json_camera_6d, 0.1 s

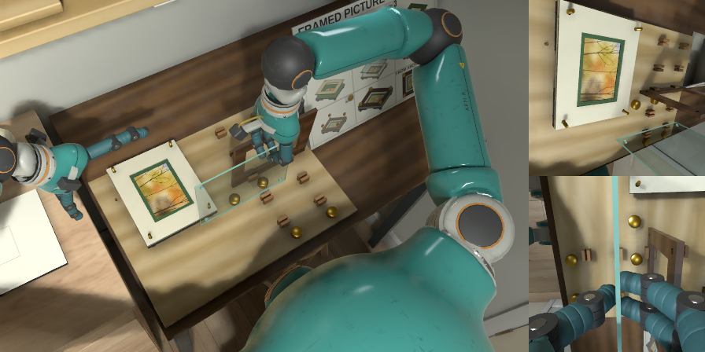R 10 -40 824, -9 48 87, -55 -75 35, 0, tips 0 -7 145, 12 8 146, -12 7 146. L -269 -4 808, 39 7 92, 69 -69 -23, 126, tips 0 99 129, 12 -99 131, -12 -98 131. Base. Camera 1728, 10 -48 -87
{"right": {"position": [0.010, -0.040, 0.824], "rotation": [-0.828, 0.452, -0.332, -0.553, -0.754, 0.355], "gripper": 0.000, "thumb": [0.000, -0.007, 0.145], "index": [0.012, 0.008, 0.146], "middle": [-0.012, 0.007, 0.146]}, "left": {"position": [-0.269, -0.004, 0.808], "rotation": [-0.616, -0.721, 0.318, 0.686, -0.689, -0.234], "gripper": 0.126, "thumb": [0.000, 0.099, 0.129], "index": [0.012, -0.099, 0.131], "middle": [-0.012, -0.098, 0.131]}, "base": [0.000, 0.000, 0.000]}

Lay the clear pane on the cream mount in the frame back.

{"right": {"position": [-0.008, -0.031, 0.816], "rotation": [-0.827, 0.448, -0.338, -0.553, -0.755, 0.352], "gripper": 0.000, "thumb": [0.000, 0.016, 0.131], "index": [0.012, -0.012, 0.135], "middle": [-0.012, -0.015, 0.134]}, "left": {"position": [-0.277, -0.009, 0.783], "rotation": [-0.630, -0.710, 0.315, 0.631, -0.704, -0.325], "gripper": 0.126, "thumb": [0.000, 0.099, 0.128], "index": [0.012, -0.099, 0.131], "middle": [-0.012, -0.099, 0.131]}, "base": [0.000, 0.000, 0.000]}
